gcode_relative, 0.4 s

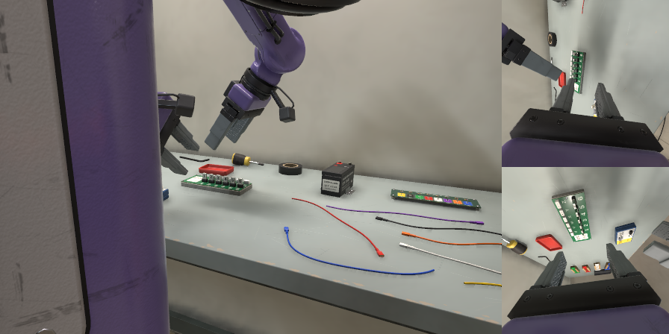R 589 -342 117, 41 41 -82, -72 70 -1, 76. L 500 -246 102, 48 -57 -67, -42 52 -74, 40. Camera -106 -162 236, 92 -32 -25, -33 -95 1

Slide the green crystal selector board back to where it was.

T1 G91 G1 X-1.8 Y-0.3 Z2.2
